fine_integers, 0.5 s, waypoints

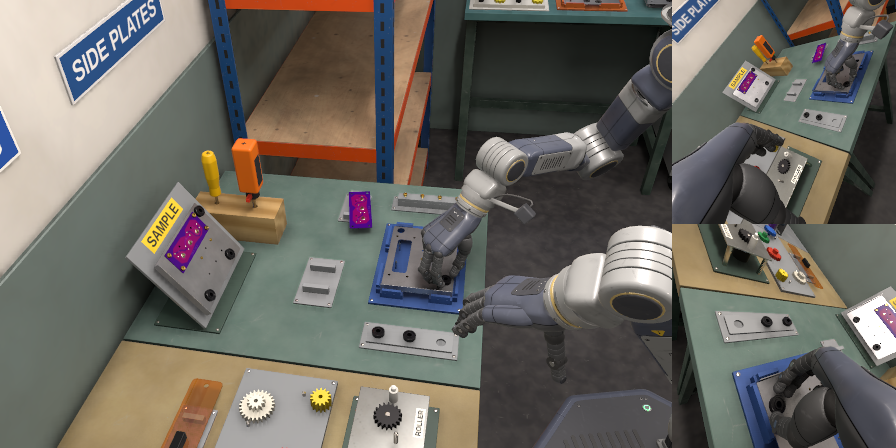R 482 -128 36, 0 0 -100, 91 41 0, 22, tips 13 30 123, 24 65 126, 7 68 126, -10 42 59, -22 41 54. L 481 221 252, 0 0 -100, -62 78 0, 96, tips 15 12 123, 21 -106 124, 4 -106 125, -13 -107 122, -28 -104 102. Base. Camera 702 708 864, -2 -78 -63, -100 7 -6
48197,-12836,3626,17093,26355,55,2168,1292,2976,12329,2357,6487,12564,652,6800,12565,-969,4192,5928,-2176,4075,5391,48065,22072,25222,10354,-29658,33,9600,1503,1199,12309,2111,-10566,12423,401,-10620,12530,-1254,-10690,12154,-2815,-10436,10222,0,0,0

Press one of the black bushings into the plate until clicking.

48621,-12872,4891,18463,25436,27,2815,1463,2524,12483,2357,6692,12564,645,6773,12566,-969,4192,6128,-2076,3875,5692,48047,22083,25229,10354,-29659,36,9600,1501,1198,12309,2113,-10566,12424,401,-10620,12530,-1257,-10691,12154,-2817,-10436,10223,5,19,0
